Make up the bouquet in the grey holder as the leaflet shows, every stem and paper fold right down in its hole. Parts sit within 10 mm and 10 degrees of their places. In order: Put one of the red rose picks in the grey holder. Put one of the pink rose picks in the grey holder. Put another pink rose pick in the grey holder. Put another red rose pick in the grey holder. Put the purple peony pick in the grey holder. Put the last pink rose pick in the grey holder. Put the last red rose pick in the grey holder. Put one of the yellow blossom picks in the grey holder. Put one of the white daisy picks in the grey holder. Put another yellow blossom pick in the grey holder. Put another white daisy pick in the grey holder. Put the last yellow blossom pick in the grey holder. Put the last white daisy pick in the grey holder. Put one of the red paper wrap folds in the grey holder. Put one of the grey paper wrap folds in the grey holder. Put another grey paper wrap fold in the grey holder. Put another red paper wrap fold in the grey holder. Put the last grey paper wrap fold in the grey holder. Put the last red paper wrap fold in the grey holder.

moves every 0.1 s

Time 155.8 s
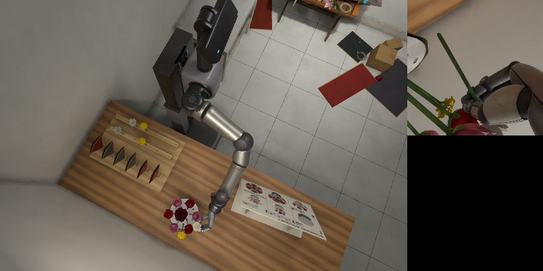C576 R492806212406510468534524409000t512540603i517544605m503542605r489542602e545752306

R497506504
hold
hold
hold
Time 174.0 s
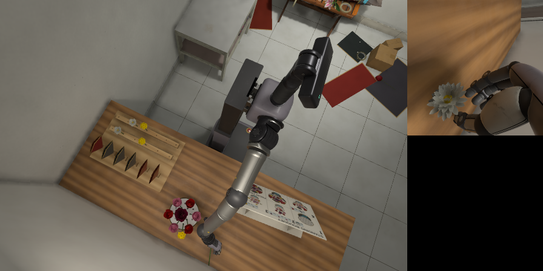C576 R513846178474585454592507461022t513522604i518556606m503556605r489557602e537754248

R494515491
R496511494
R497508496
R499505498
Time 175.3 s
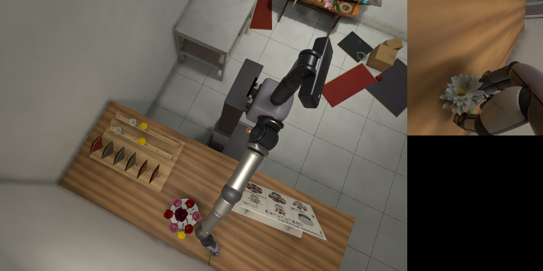C576 R512851176474585453592507460022t513522604i518556606m503556605r489557602e533765252

hold
hold
R501499502t500503500i500495500m500496500r500496500
Rt500504500i500494500r500495500
Rt500504500i500494500m500495500r500495500
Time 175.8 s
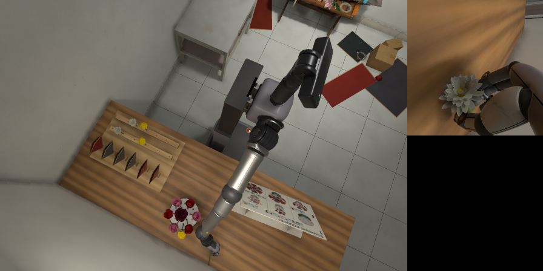C576 R512851176474585453592507460017t513524604i518553606m503554605r489554602e533764251

Rt500504500i500494500m500495500r500495500
Rt500504500i500494500m500495500r500495500
Ri500494499m500495500r500495500
Rt500504500i500493499m500495500r500495500
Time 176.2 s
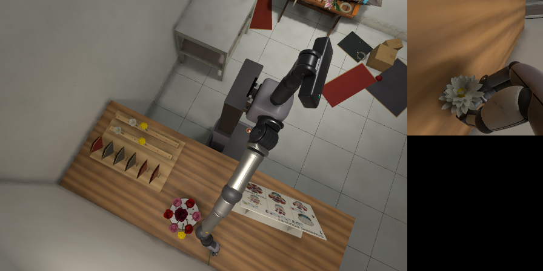C576 R512851176474585453592507460006t513529604i518546606m503548605r489549602e533764251

Rt500504500m500495500r500495500
Rt500504500m500499500r500495500
Rt500502499i499500499r500494500
R501499501t500507498i499498499m501498499
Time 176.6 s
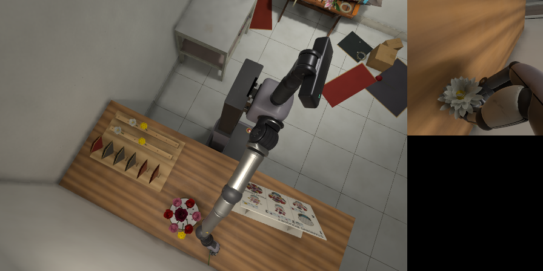C576 R512851176474585453592507460002t513530605i518543605m503546606r489543602e533764251

Rt501508497i499497498m501497498
Ri500495498m500496498r500498500
R503495501t500505498i500497499
R504491502
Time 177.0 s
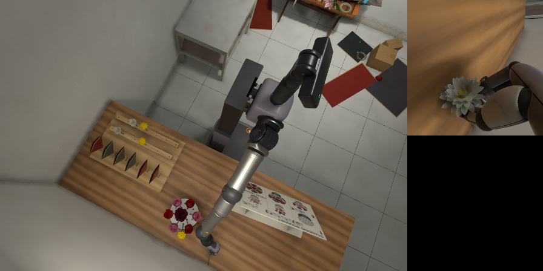C576 R512851176474585453592507460000t513531604i518542605m503546605r489539602e533764251

R506485503
R509480504m501498499
R511474505
R514468505
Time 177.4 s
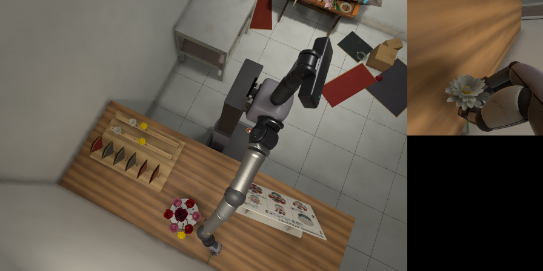C576 R514845177474584453592506460000t513532604i518543605m503545605r489539602e536756248

R517460506
R519454507
R521449508t501505499i499496499e530450494
R520450508t501506498m500498499
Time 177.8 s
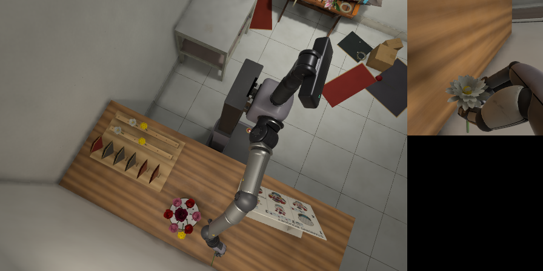C576 R519832178474584453592507461000t513532604i518543605m504545605r489539602e545741245

R515462506i499495498
Ri500495498
Rt500505499
Rt500504499i500497499m500498500
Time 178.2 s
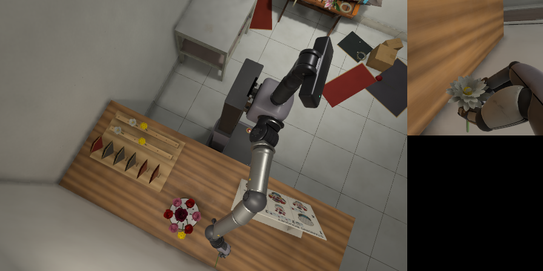C576 R523823180474584453592507460000t513532604i518542605m504545605r489539602e550732245

Ri500498499
hold
R501498501m500499499
R501492501
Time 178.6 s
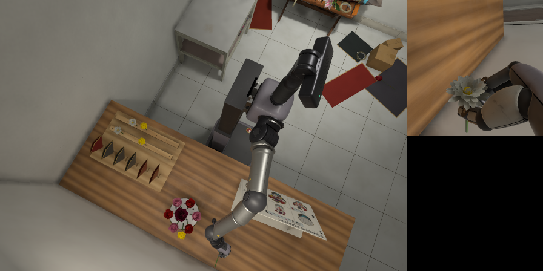C576 R523823180474584453592507460000t513532604i518542605m503545605r489539602e551732245

R502486501
R503480501
R503476501
R503477502
